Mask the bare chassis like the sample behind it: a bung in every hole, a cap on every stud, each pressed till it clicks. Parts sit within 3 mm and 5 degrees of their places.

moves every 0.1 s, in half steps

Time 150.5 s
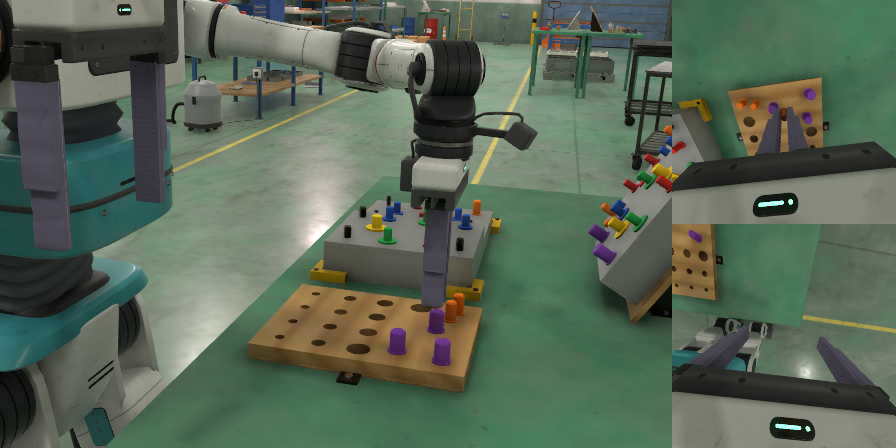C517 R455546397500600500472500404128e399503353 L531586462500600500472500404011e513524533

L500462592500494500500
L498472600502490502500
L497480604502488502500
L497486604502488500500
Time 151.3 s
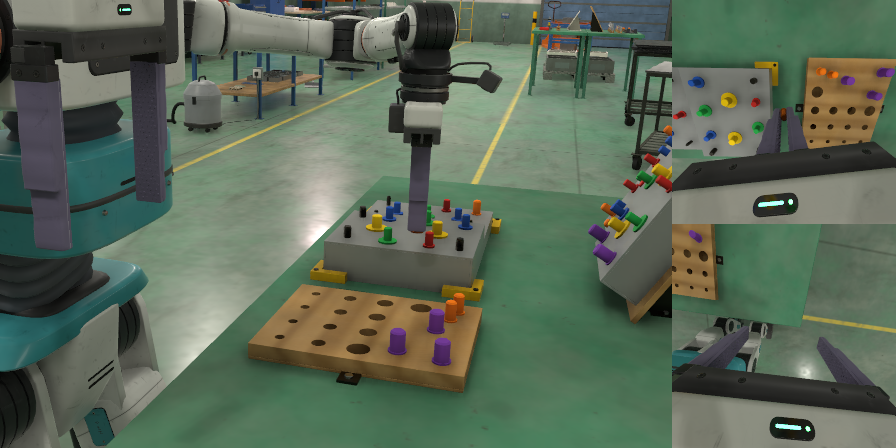C517 R455546397500600500472500404128e399503353 L530579507500600500489500401011e508521576

L497498606502488500500
L497500604500488500500
L497500604500486500500
L499502604502488502500
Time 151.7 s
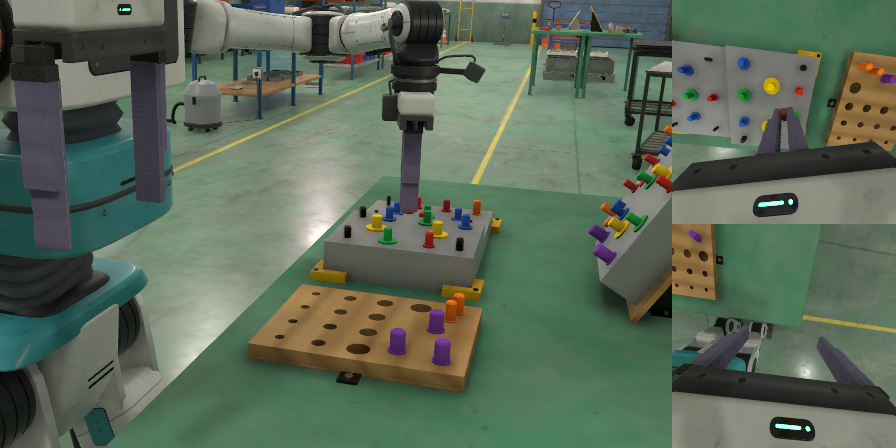C517 R455546397500600500472500404128e399503353 L530579531501600499498499400011e496520595

L499504604502488502500
L499504604502488500500
L497504604502488500500
L497506604502488500500
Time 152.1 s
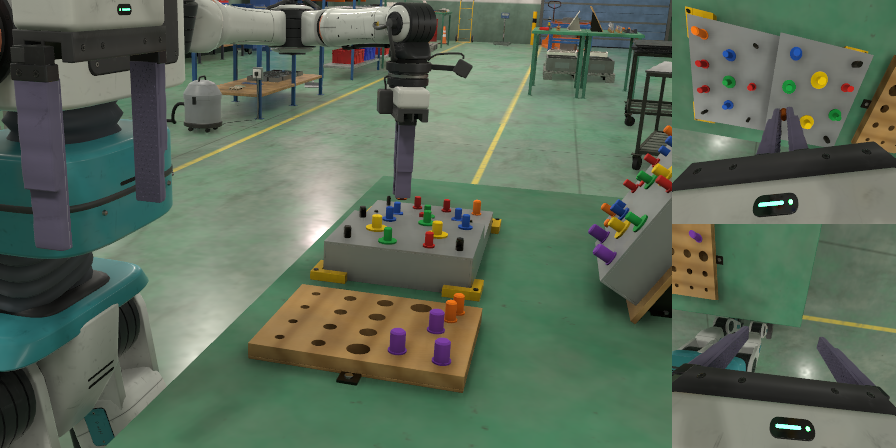C517 R455546397500600500472500404128e399503353 L529580554500600500507500400011e482518609

L500508602500488500500
L498508602500488500500
L497510604502486500500
L499512604502486500500
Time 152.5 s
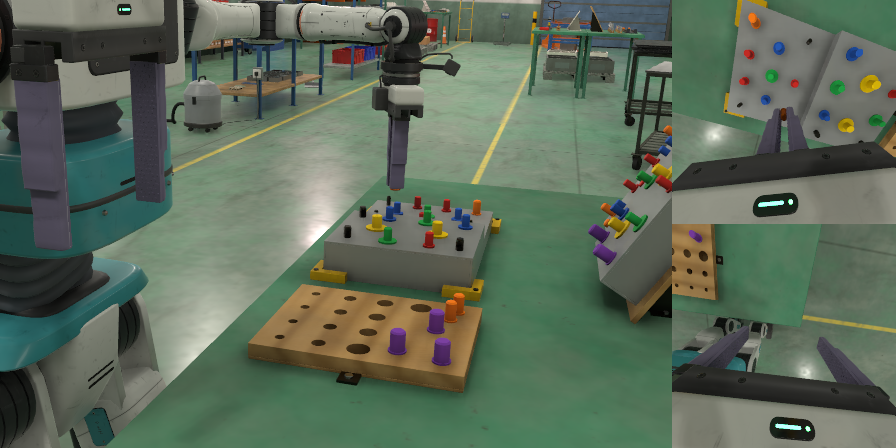C517 R455546397500600500472500404128e399503353 L529582577500600500517500402011e467515617

L500514600500488500500
L498516591500492500500
L498516579502494498500
L501518557
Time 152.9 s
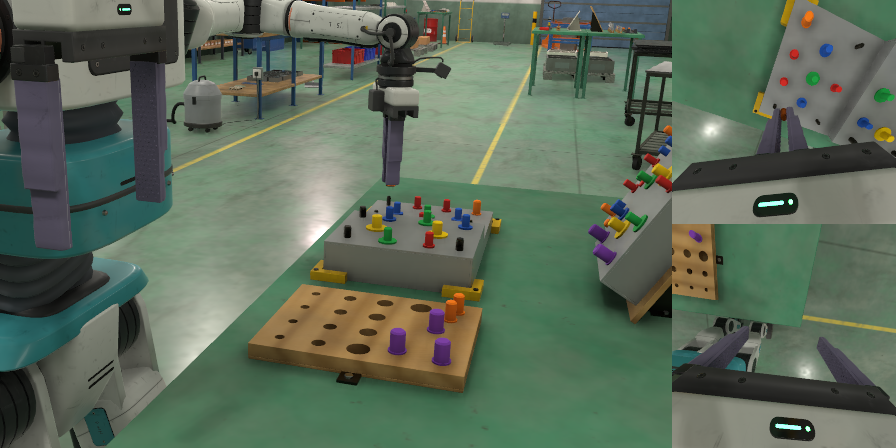C517 R455546397500600500472500404128e399503353 L528585596500600500523500403011e458512620

L501518537
L500510518
L499502506500500500500
hold
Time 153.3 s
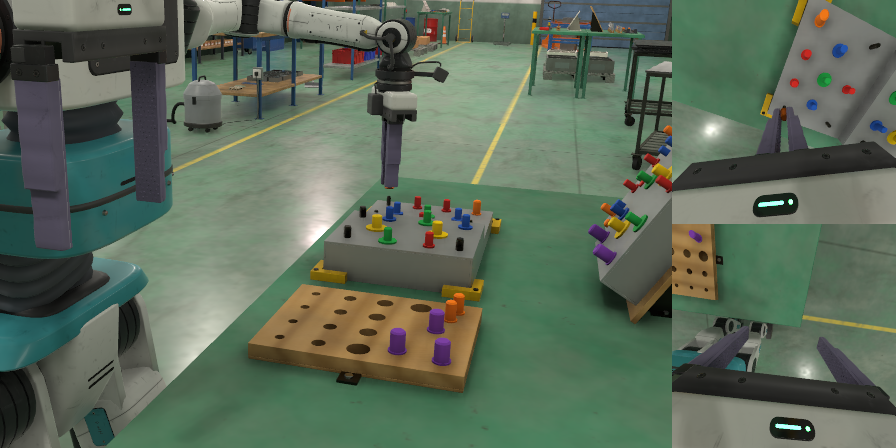C517 R455546397500600500472500404128e399503353 L528587599500600500523500403011e457511621

hold
L500510498
L500518498
L500522500
L500522500
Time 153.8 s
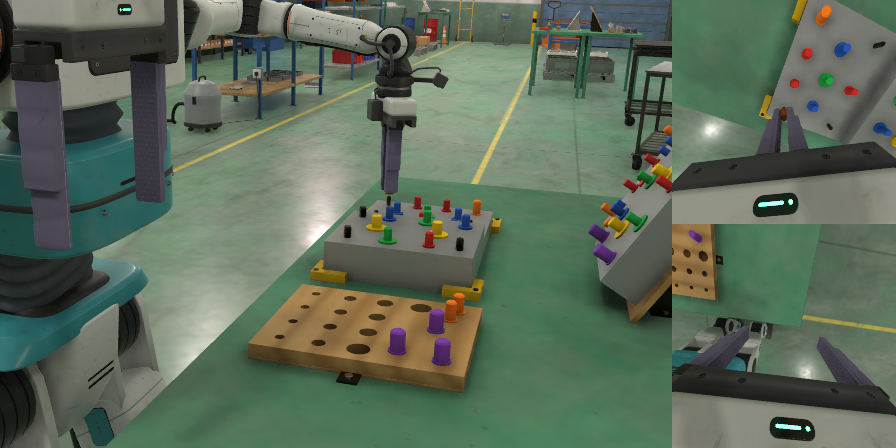C517 R455546397500600500472500404128e399503353 L528590599500600500523500403011e457512621

L500524500
L500528500
L500534500
L500532500
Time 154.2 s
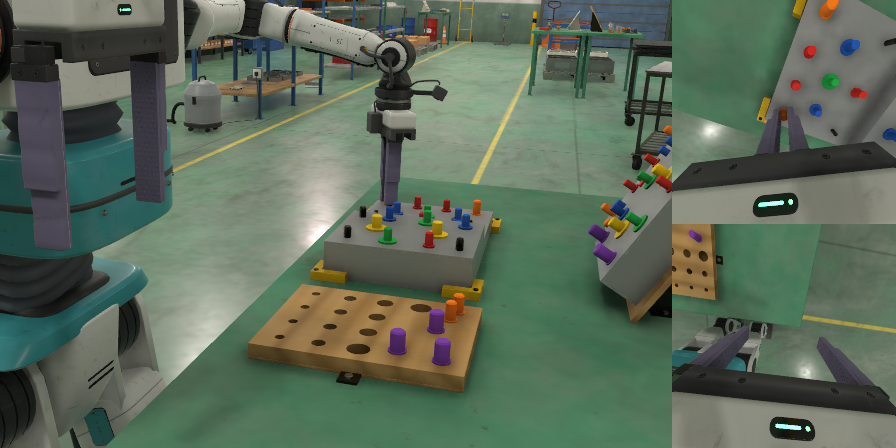C517 R455546397500600500472500404128e399503353 L528596599500600500523500403013e458512620

L500526500500500500496
L500522500500500502509
hold
hold
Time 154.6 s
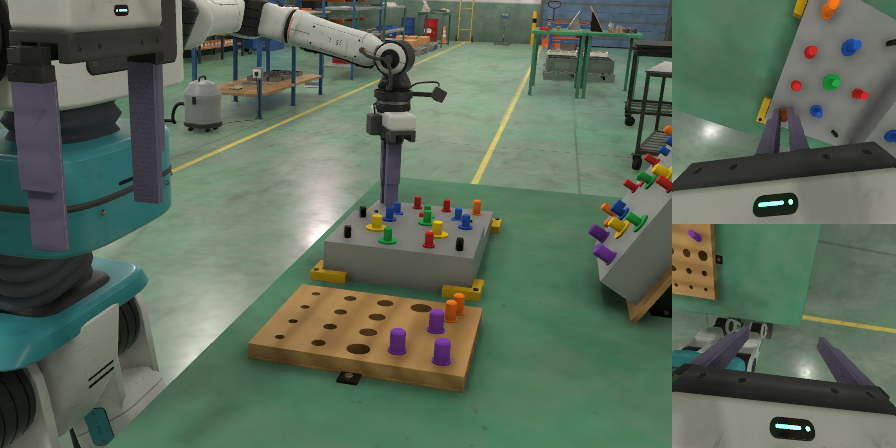C517 R455547397500600500472500404128e399503353 L529596599501600500524500403013e458512620

hold
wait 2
L498512500
L498502500500500502512
L498500500
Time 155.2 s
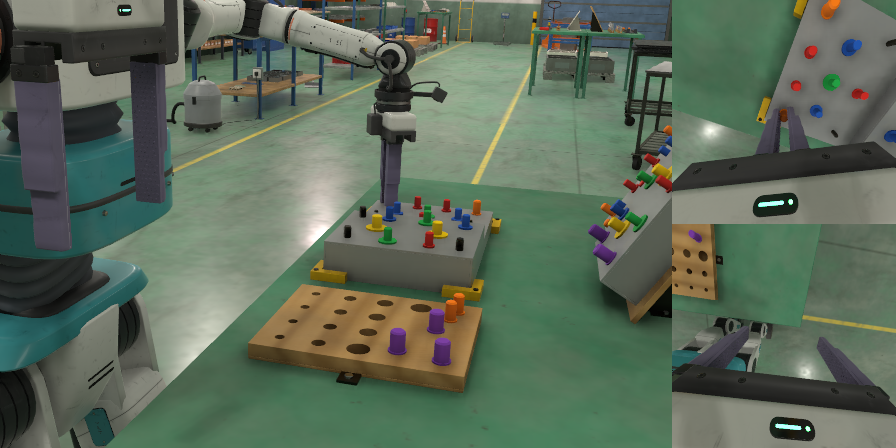C517 R455546397500600500472500404128e399503353 L529596599500600500524500403013e458512620

hold
hold
L502496500
L502480500
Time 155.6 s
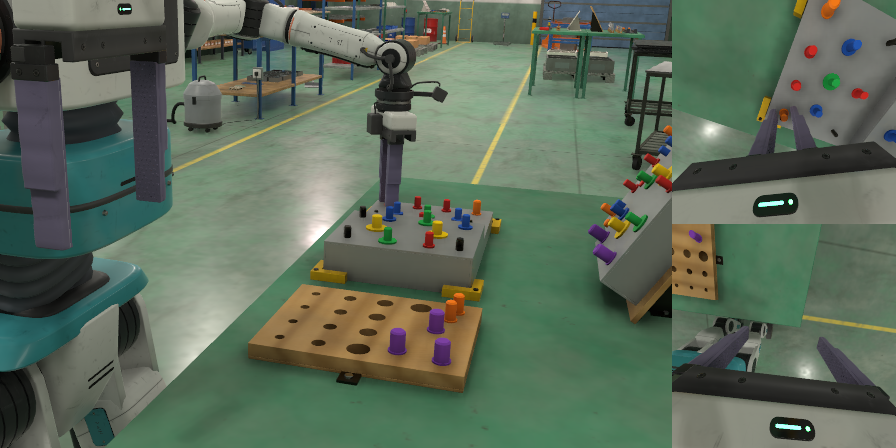C517 R455546397500600500472500404128e399503353 L528595599500600500524500403025e458512620

L500460498
L500438488
L504422472
L506422448500498500500
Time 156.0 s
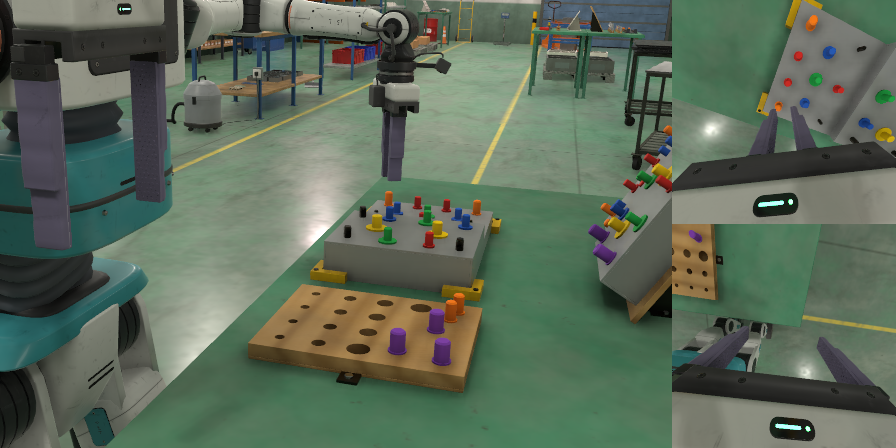C517 R455546397500600500472500404128e399503353 L529581595500600500524500403025e458512620

L509434424500496500500
L511452406500494502500
L511468396500492502500
Re500502500 L512480392500492500500e568510469
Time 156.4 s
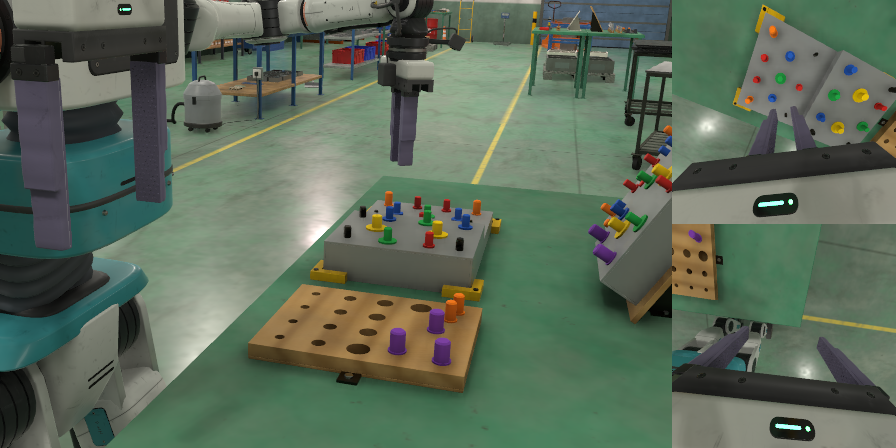C517 R455546397500600500472500404128e399503353 L531571573500600500529500404025e468515617

L512490392500494500500e568506465
L512496390498494500500
L512504390498492502500
L512508390498492500500
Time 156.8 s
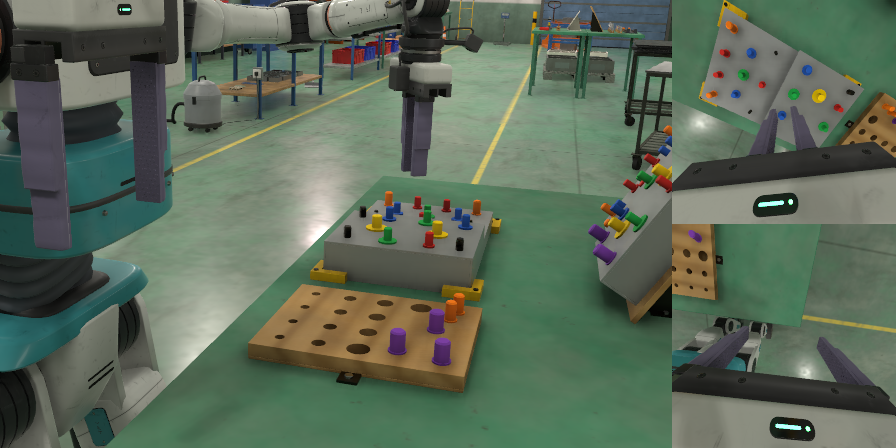C517 R455546397500600500472500404128e399504353 L534571549500600500534500406025e484517607

L512512392500494500500
L512516392500494500500
L514518393498492500500
L512522392498492500500
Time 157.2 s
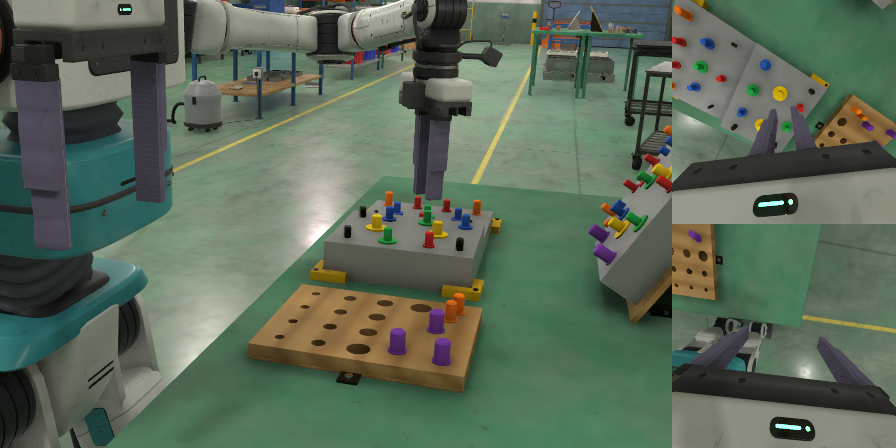C517 R455546397500600500472500404128e399504353 L537574525500600501540501408025e499520591

L511524394498494500500
L511526394498494500500e541510418
L511528394498492498500e535508415
L511532394498492498500e530510410
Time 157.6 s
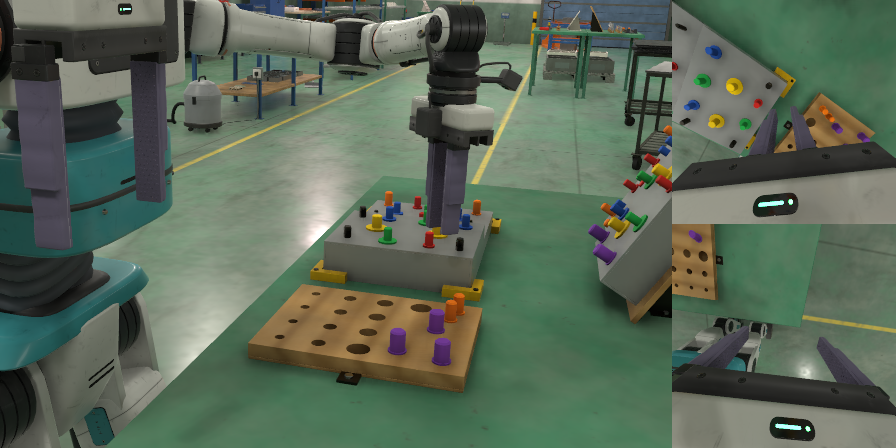C517 R455546397500600500472500404128e399503353 L539580501500600500545500410025e509523572

L512534398500494500500
L512534409498496498500
L510534422498496498500
L505532446
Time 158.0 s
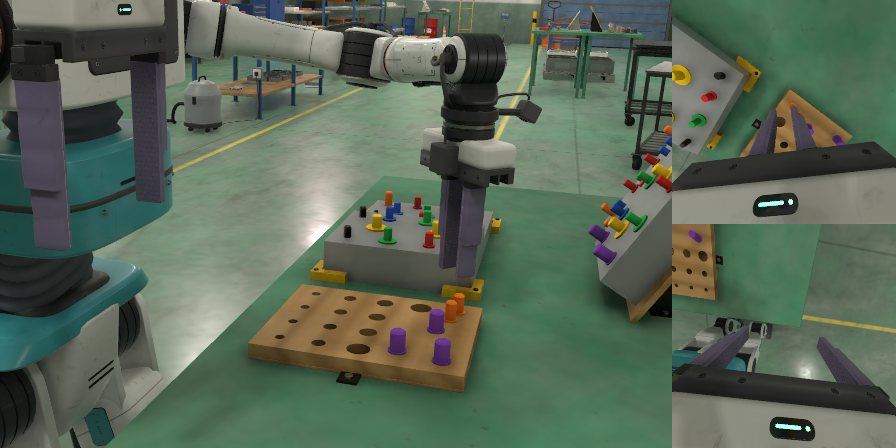C517 R455546397500600500472500404128e399503353 L542588482499600501548501412025e513525553

L505526466
L503514484
L501504496
hold
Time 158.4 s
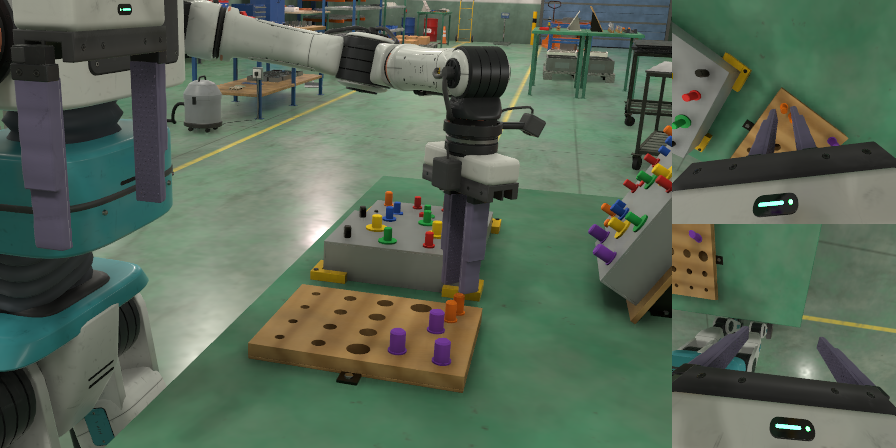C517 R455546397500600500472500404128e399503353 L542590479500600500548500412025e513527548

hold
L502520500
L502540500
L500536500
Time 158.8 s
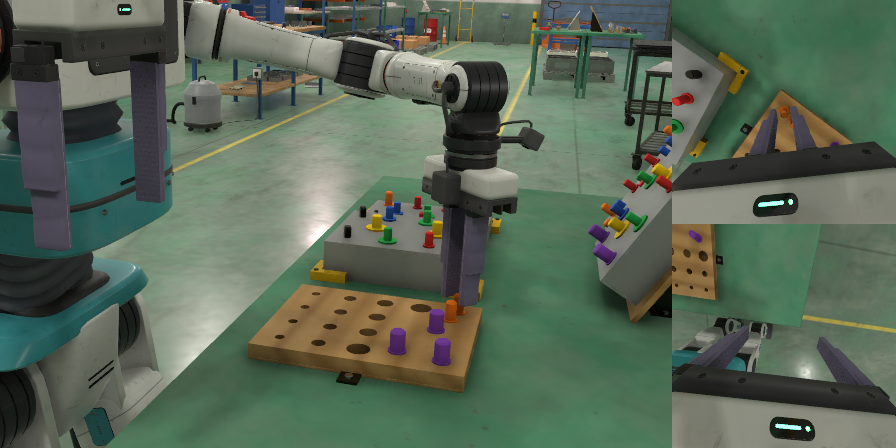C517 R455546397500600500472500404128e399503353 L542596480500600500548500412025e513529549

L500522500500500500487
L500512500
L500506500
L500502500
